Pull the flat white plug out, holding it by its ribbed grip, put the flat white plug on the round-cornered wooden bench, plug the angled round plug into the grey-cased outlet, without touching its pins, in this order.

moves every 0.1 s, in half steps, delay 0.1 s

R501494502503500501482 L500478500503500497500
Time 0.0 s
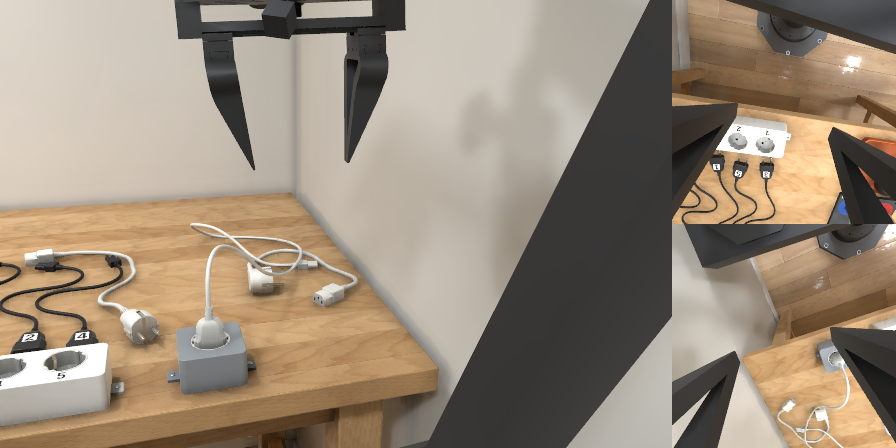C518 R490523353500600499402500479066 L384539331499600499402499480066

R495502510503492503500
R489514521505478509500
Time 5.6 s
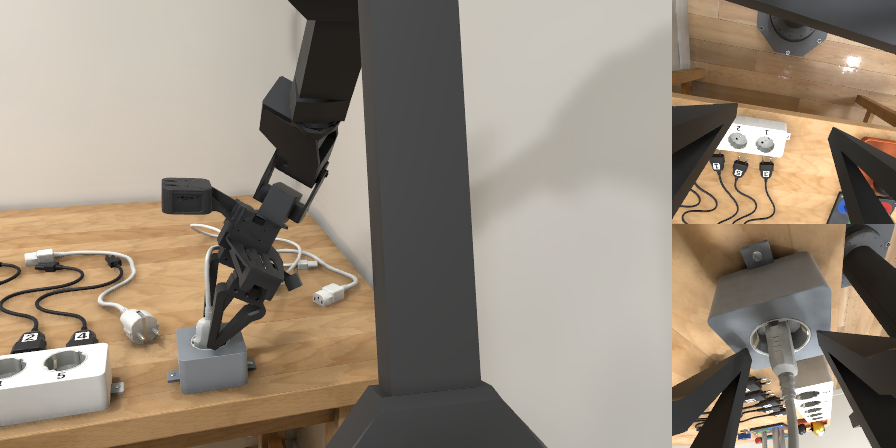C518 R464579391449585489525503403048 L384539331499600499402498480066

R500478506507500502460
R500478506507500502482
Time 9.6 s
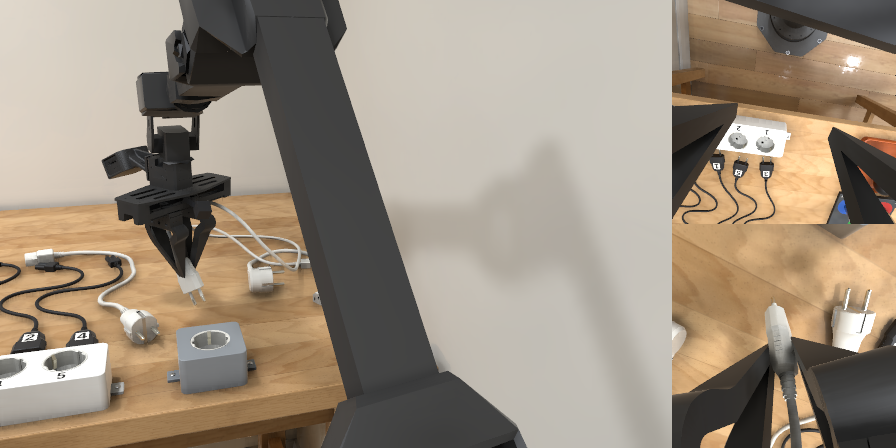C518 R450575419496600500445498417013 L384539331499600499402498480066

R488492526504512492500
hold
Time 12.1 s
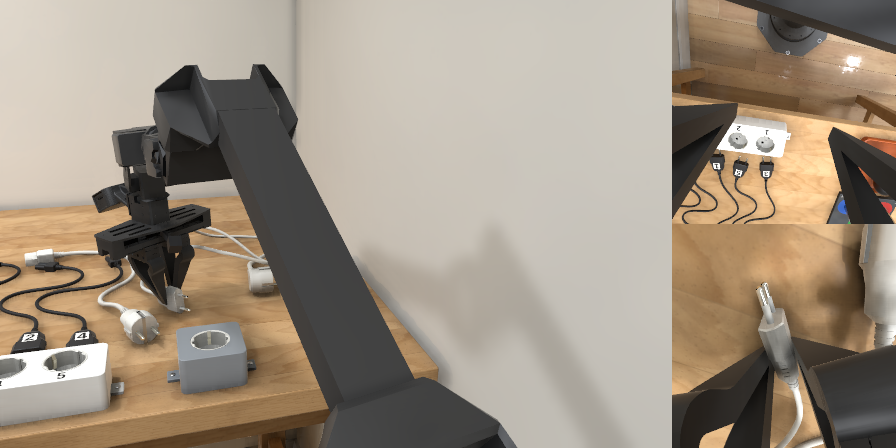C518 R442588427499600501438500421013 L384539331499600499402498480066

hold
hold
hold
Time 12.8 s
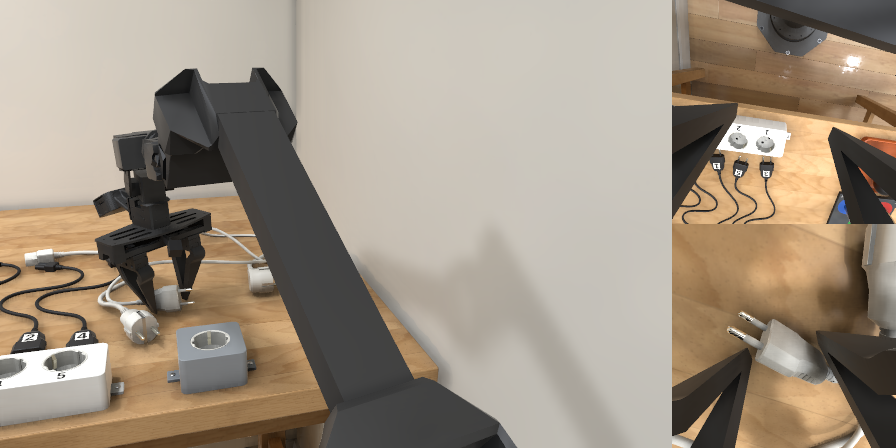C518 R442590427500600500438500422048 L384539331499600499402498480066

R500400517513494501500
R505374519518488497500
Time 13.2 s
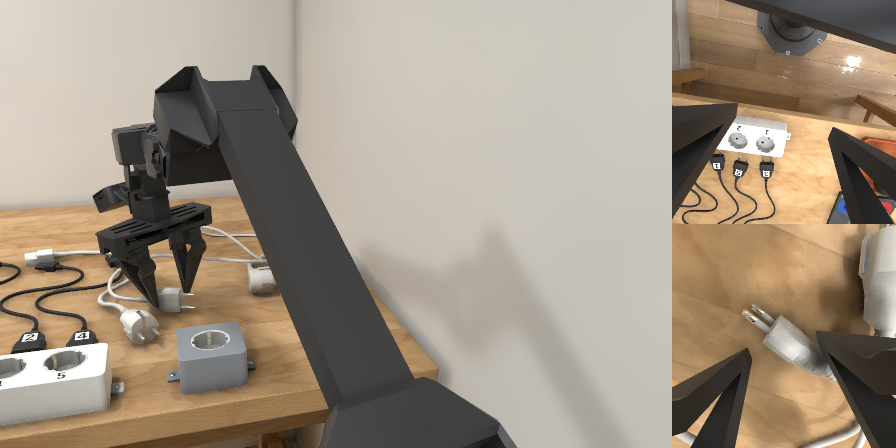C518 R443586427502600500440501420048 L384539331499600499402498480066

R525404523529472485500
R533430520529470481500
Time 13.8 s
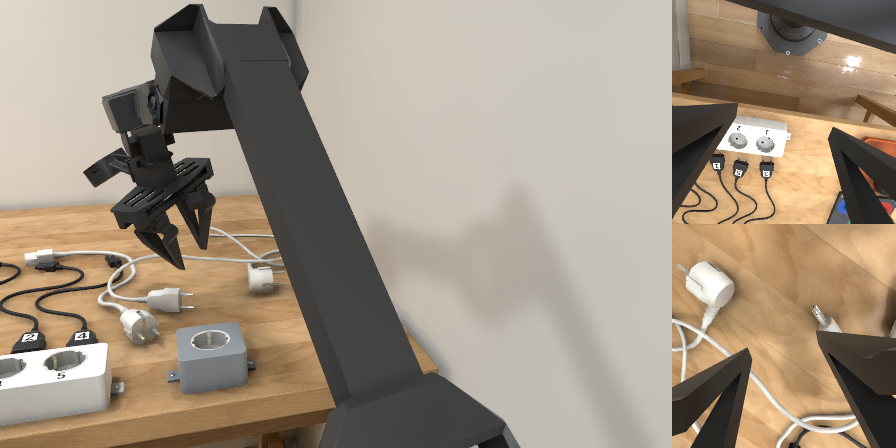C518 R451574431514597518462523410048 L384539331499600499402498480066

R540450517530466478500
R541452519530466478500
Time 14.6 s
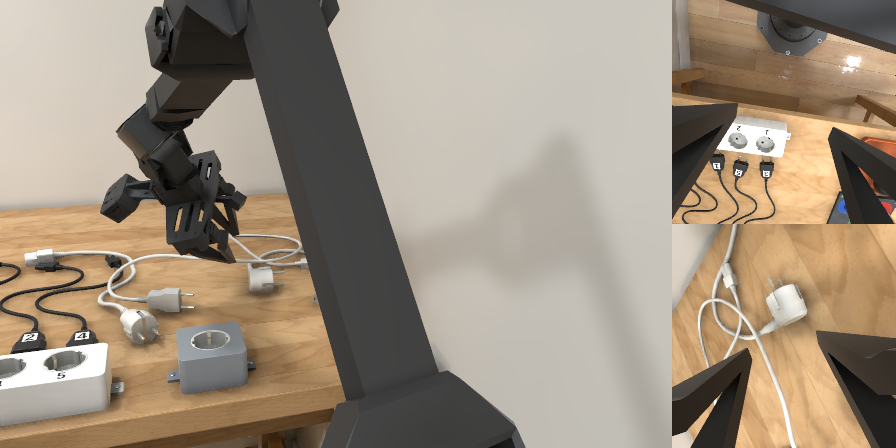C518 R465574435526583548503549413048 L384539331499600499402498480066

R526518512516478486500
R514508508510486492500
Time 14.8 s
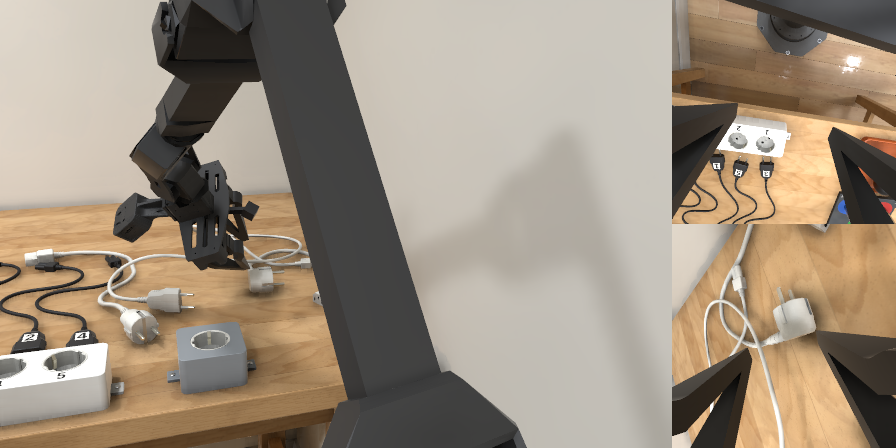C518 R468577436528579555513553416048 L384539331499600499402498480066

hold
hold
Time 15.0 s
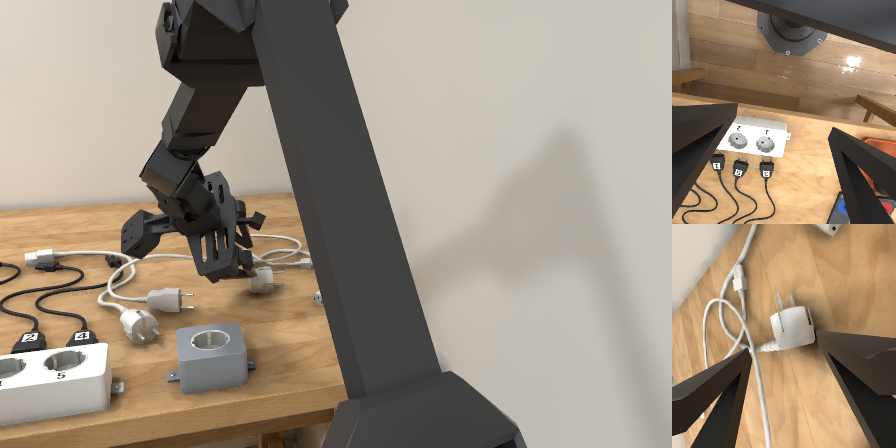C518 R470580437527577558519555419048 L384539331499600499402498480066

hold
R507496506501502497500
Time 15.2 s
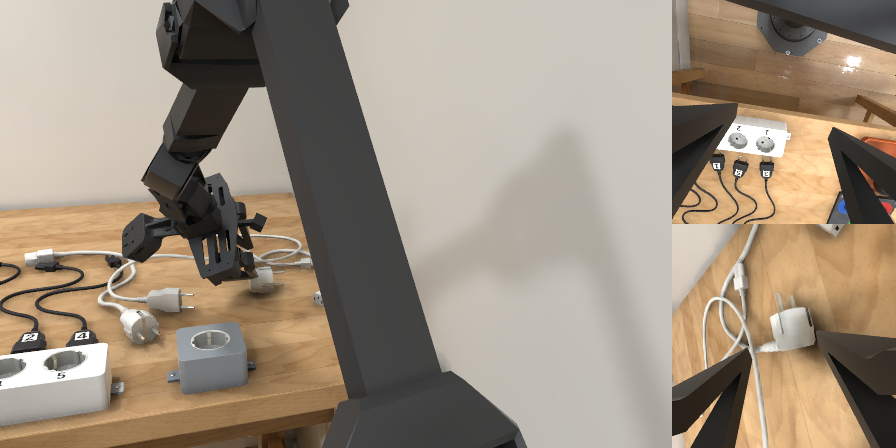C518 R470580437527576559520555419048 L384539331499600499402498480066

R507504508499506496500
R507514514
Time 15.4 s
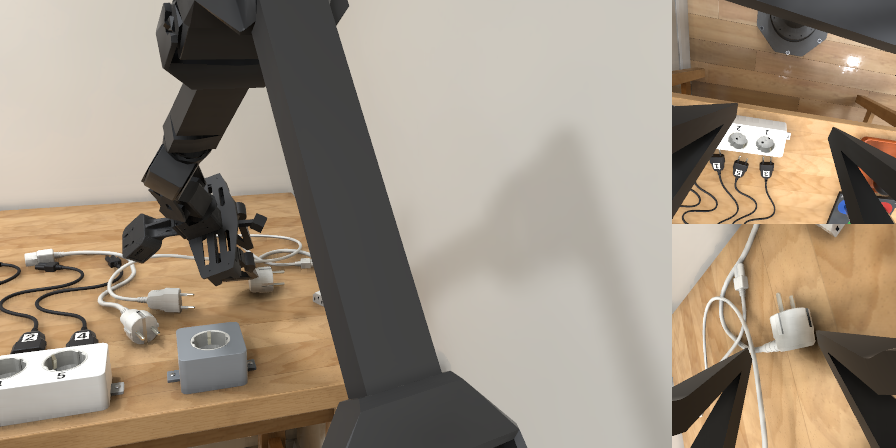C518 R470580437527576559520555419048 L384539331499600499402498480066

R501512525
R498510529
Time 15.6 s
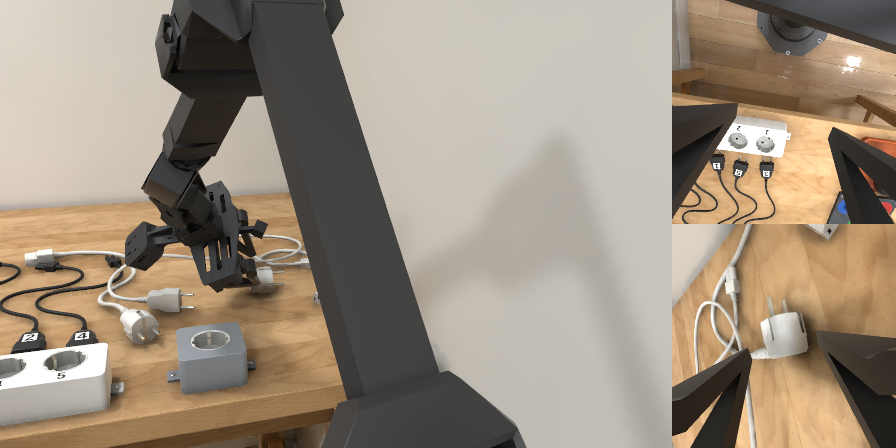C518 R471583437530577556520553417048 L384539331499600499402498480066

R500508528
R501504525
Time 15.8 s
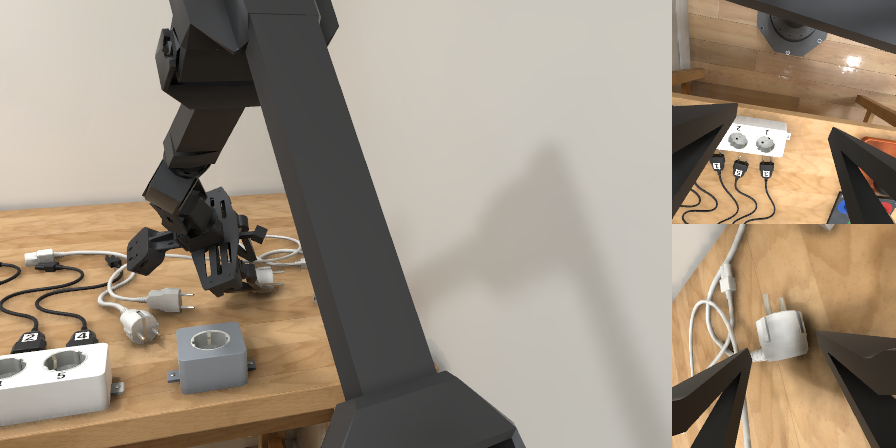C518 R471585438530577556520552417048 L384539331499600499402498480066

R500498523
hold
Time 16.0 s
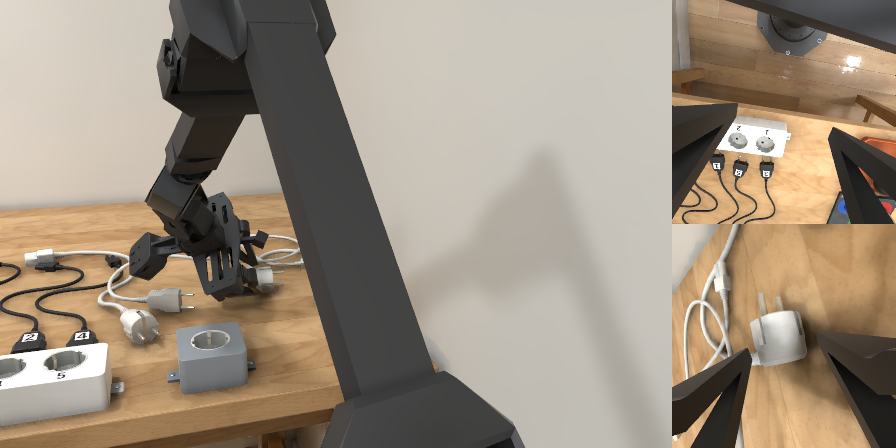C518 R471587439531577556519552417048 L384539331499600499402498480066

hold
R495482515
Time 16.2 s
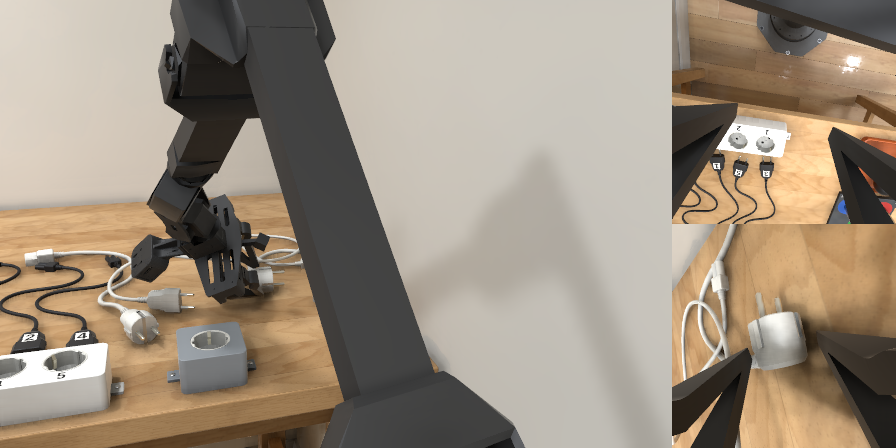C518 R471588440531577555519552417048 L384539331499600499402498480066

R495482515
hold
R495482517506498504500
R496482518
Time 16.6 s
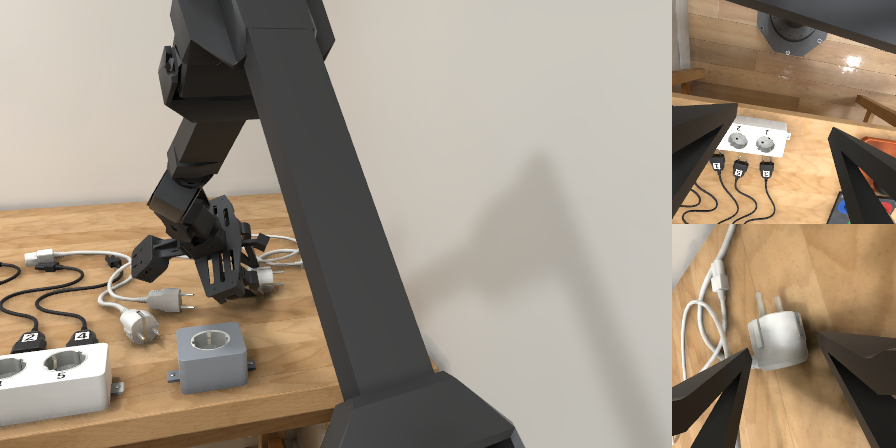C518 R471588440531577556519552417048 L384539331499600499402498480066

R498482518504498505500
R499482515504500505500
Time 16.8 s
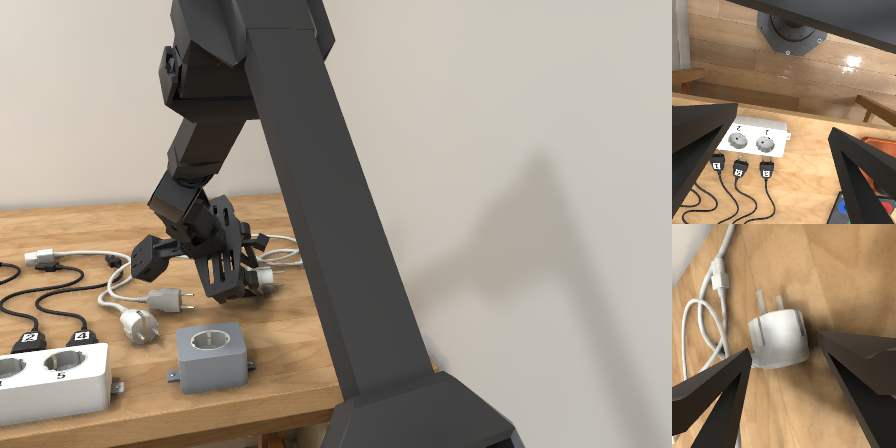C518 R471588440530577556520553417048 L384539331499600499402498480066

hold
hold
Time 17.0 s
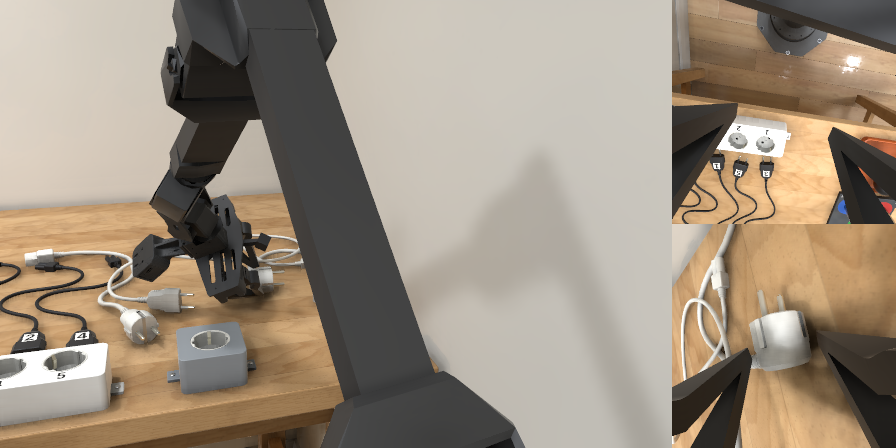C518 R471588441529578556520552417048 L384539331499600499402498480066

R496482512505500502460
R496482512505500502460
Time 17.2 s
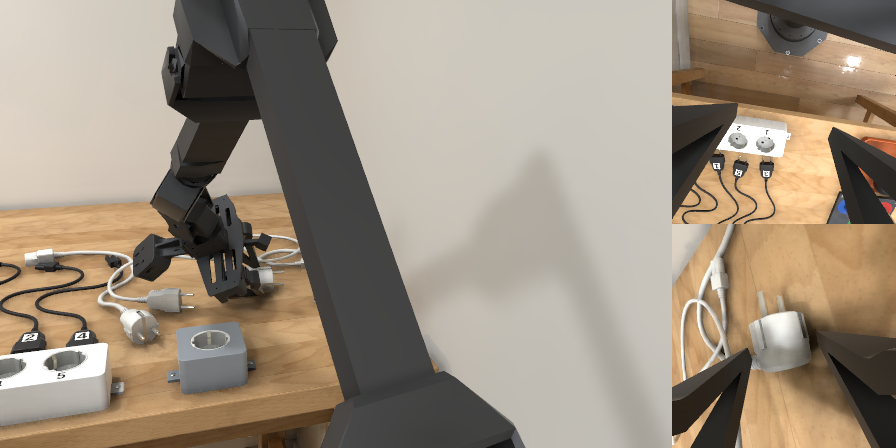C518 R471588441529578556519552417048 L384539331499600499402498480066

R498482511505500502464
hold
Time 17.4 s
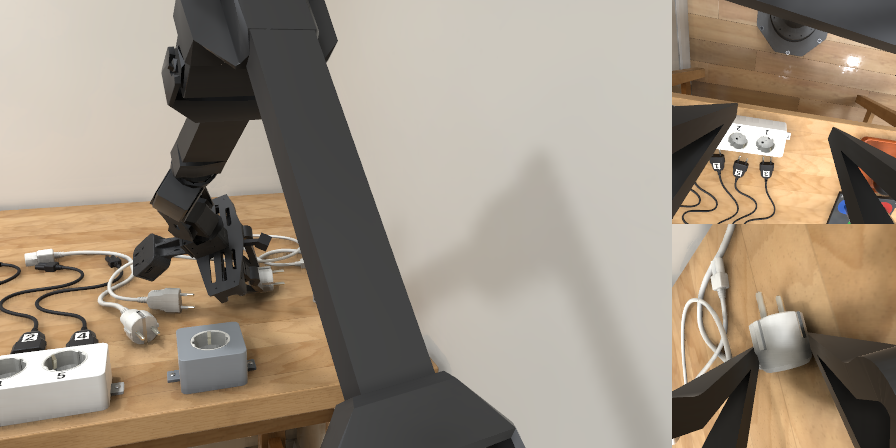C518 R471588441529578556519552417036 L384539331499600499402498480066

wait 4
R496442501504500511500
R494406489504500522500
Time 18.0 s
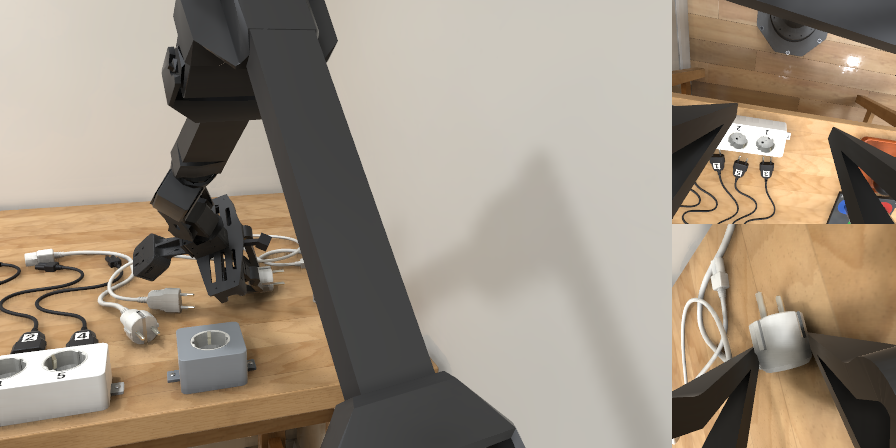C518 R471588441529578556519552417036 L384539331499600499402498480066

R490384478504500533500
R488376474504502539500
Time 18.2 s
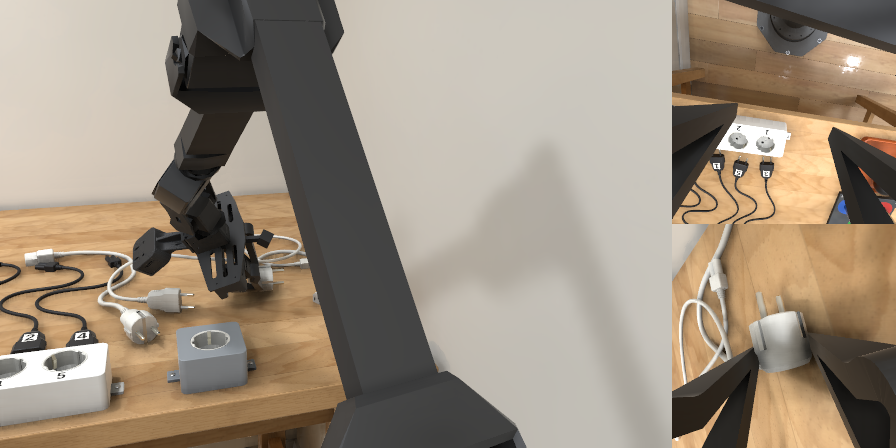C518 R471585439525580554517551416036 L384539331499600499402498480066

R487396466501502544500
R487418460498502548500
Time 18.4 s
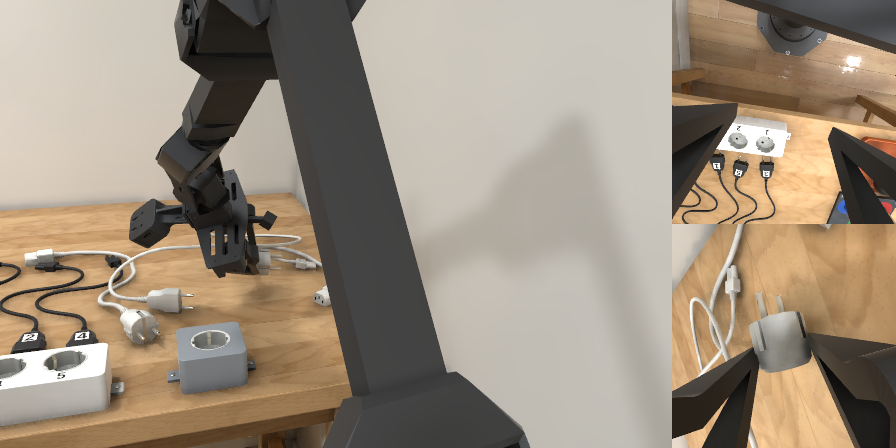C518 R470578436517583553512552415036 L384539331499600499402498480066

R488428457497502550500
R488432455497504550500
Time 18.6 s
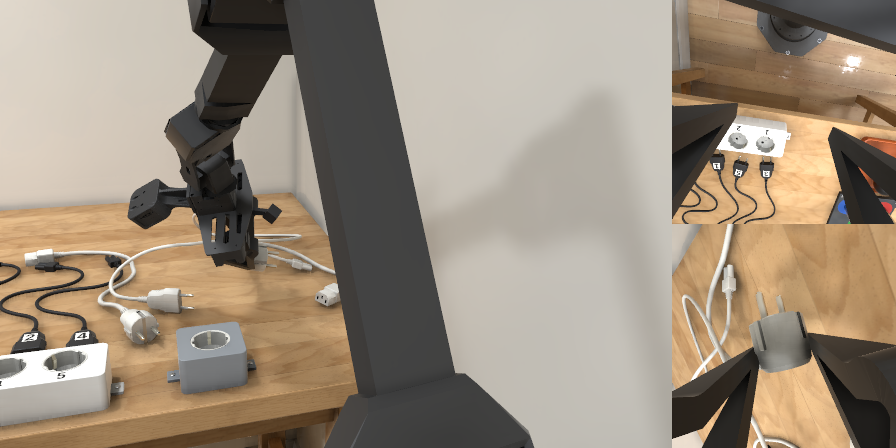C518 R470575433510585551508551414036 L384539331499600499402498480066

R489432453498504552500
R488434451498504552500
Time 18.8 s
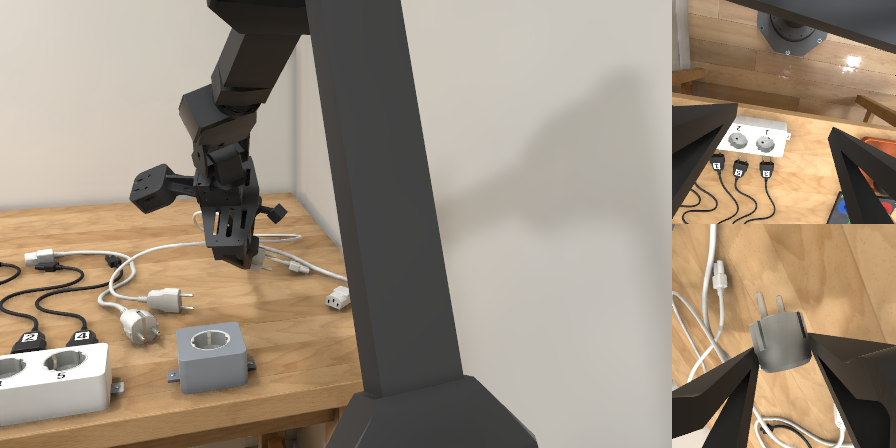C518 R469573429499587548502549413036 L384539331499600499402498480066

R489438453498504552500
R489442453498506552500
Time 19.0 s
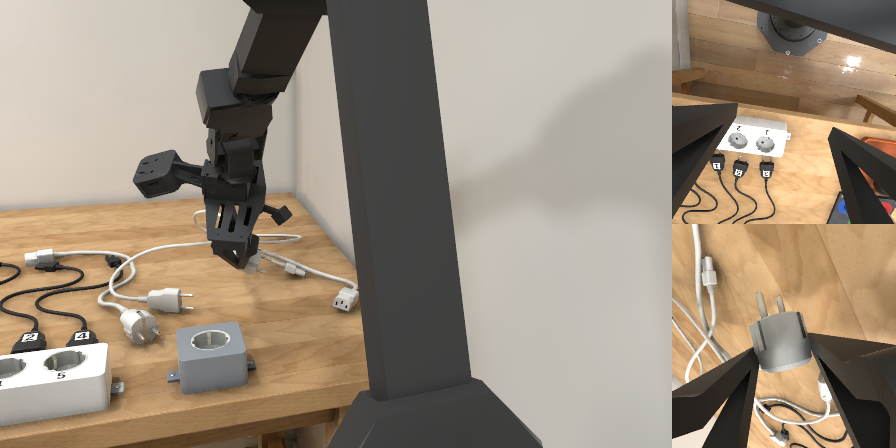C518 R468570424485588545494545411036 L384539331499600499402498480066

R489448453496506553500
R488450451494506553500
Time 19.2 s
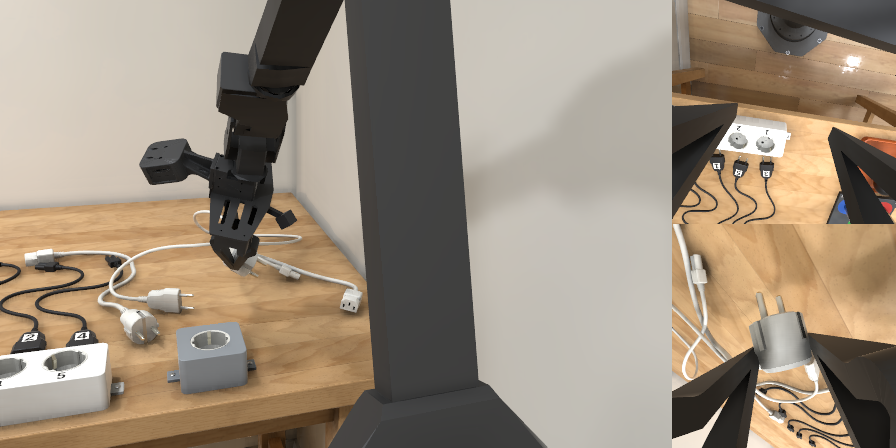C518 R467568420474587543488541410036 L384539331499600499402498480066

R488454451494504553500
R490458450494504553500
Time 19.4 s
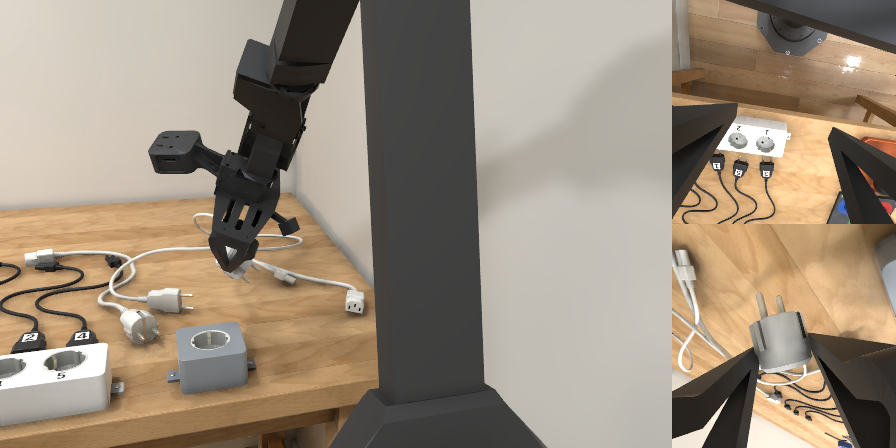C518 R467567415463584540483536408036 L384539331499600499402498480066

R488462451494504551500
R489464453494506551500
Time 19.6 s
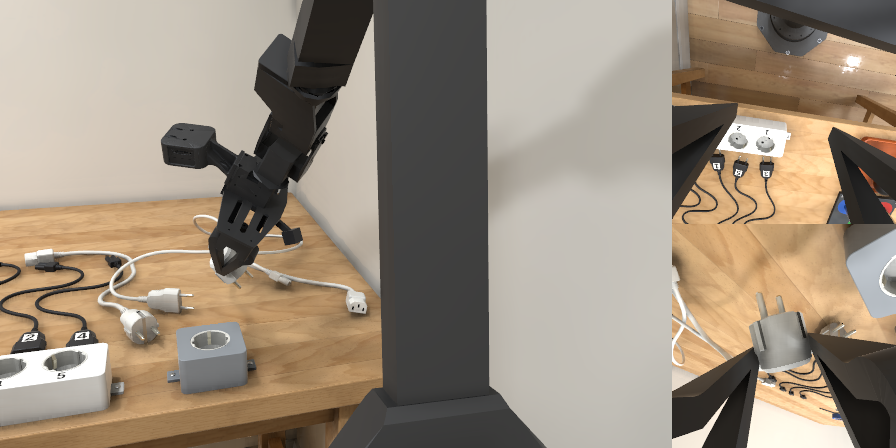C518 R466566411452579538479531407036 L384539331499600499402498480066

R489466453494506551500
R490468450494506551500
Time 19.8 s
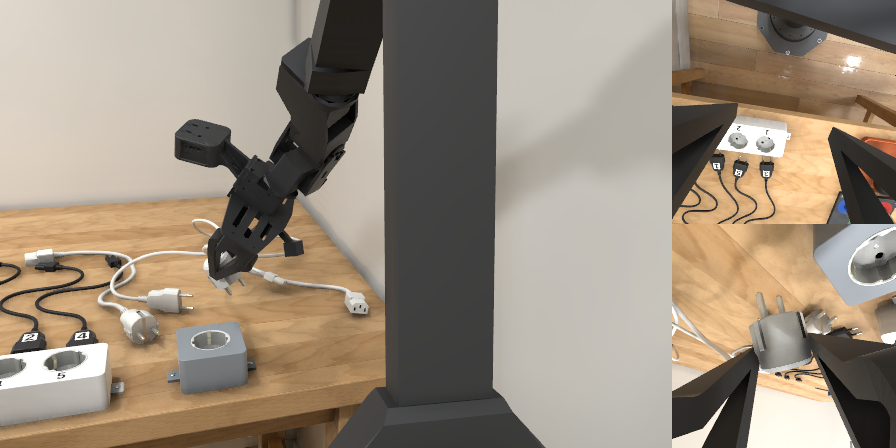C518 R466565407442574535474525407036 L384539331499600499402498480066

R490476450492504552500
R492484450492504552500
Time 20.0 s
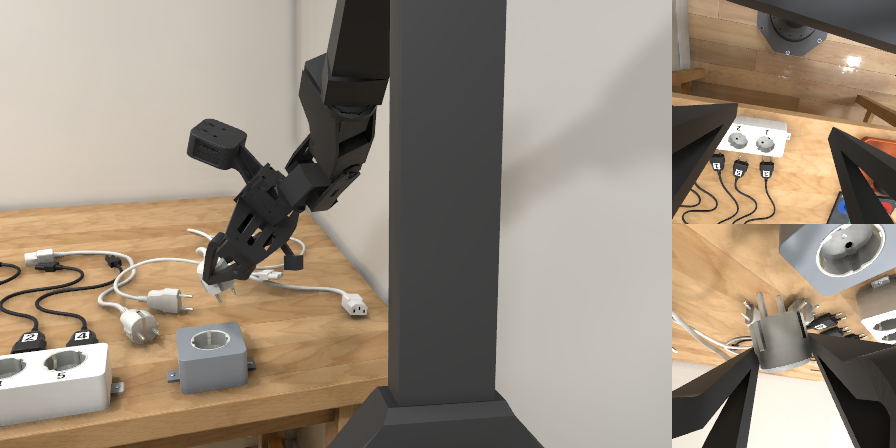C518 R465565404436569534472520406036 L384539331499600499402498480066

R491492452492504552500
R491500454491504550500
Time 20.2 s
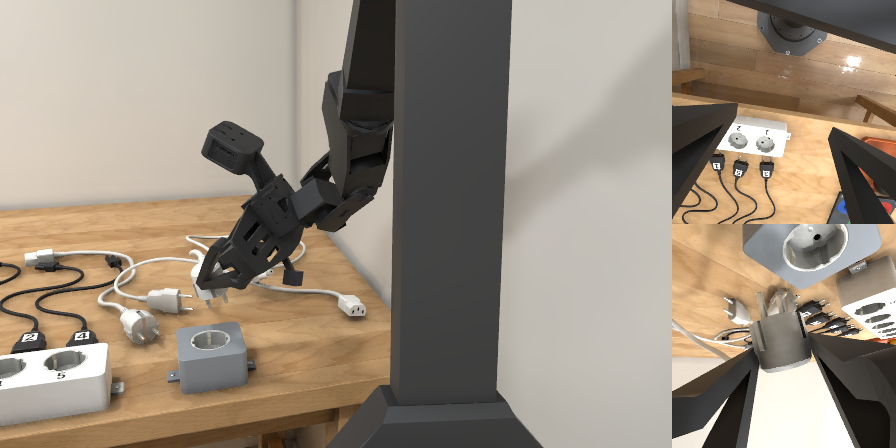C518 R465564398425558532469512406036 L384539331499600499402498480066

R492506462490504542500
R494504472493504533500
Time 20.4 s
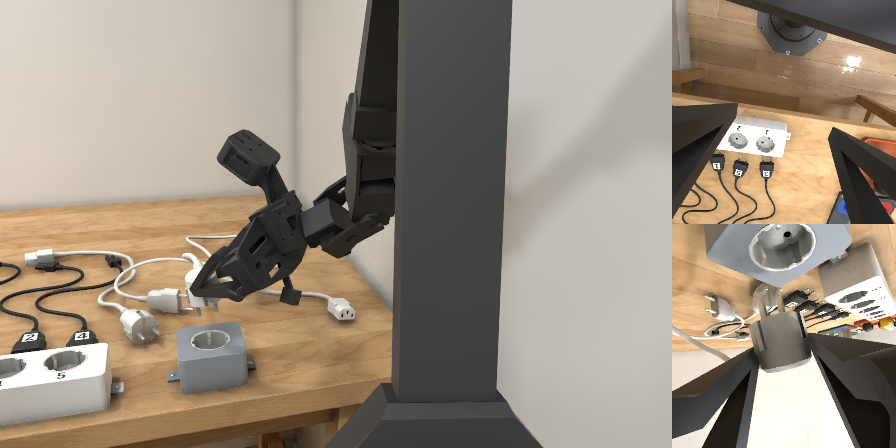C518 R464565395418549531467505406036 L384539331499600499402498480066

R496500484
R497498492498502511500
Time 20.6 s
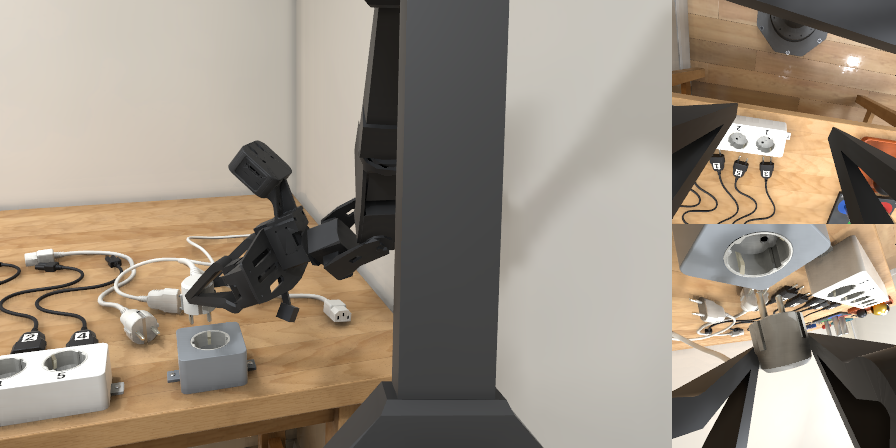C518 R464566392415543531466500406036 L384539331499600499402498480066

hold
hold
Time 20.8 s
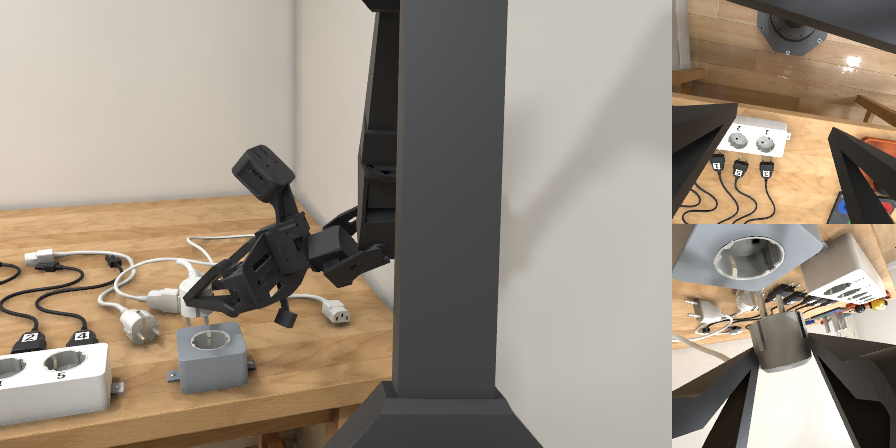C518 R463566392414541531466499406036 L384539331499600499402498480066

R500494500
R503498501
R507508506503500497500
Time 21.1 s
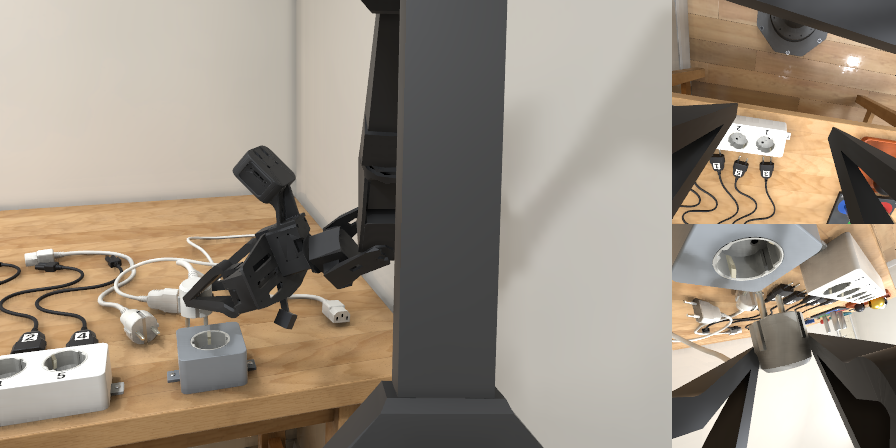C518 R463566392414541531466499406036 L384539331499600499402498480066

R512518508504498494500
R510524511
